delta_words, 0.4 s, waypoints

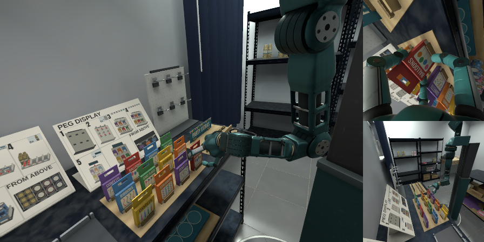R 34 407 587, -54 73 42, -25 34 -91, 64, tips 0 -46 152, 25 14 150, -40 23 152. Base. Camera 462, -4 37 93, 99 11 0

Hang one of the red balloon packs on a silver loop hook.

R left 1 up 31 tipaway 0 close 15t500514498i500499500m517490497 B500500500
